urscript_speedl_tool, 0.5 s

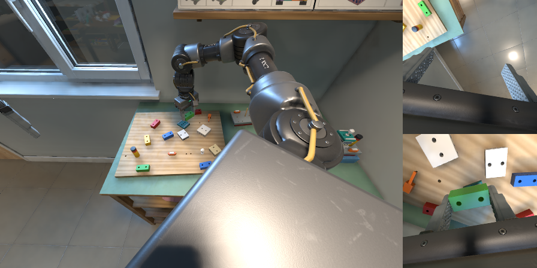R -68 538 571, 0 100 0, -73 0 -68, 55. L -404 249 166, 0 100 0, -62 0 -79, 110. Base. Head -52 50. Camera 661, 0 77 64, 100 0 0

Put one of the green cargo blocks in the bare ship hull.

speedl(in_tool([0.117, -0.193, -0.009, 0.00, 0.00, -0.35]), a=5) # right
rq_move(141) # right
speedl(in_tool([0.000, 0.000, 0.000, 0.00, 0.00, 0.00]), a=5) # left
rq_move(0) # left
set_base([0.000, 0.000, 0.002])
set_head([0.00, 0.00])
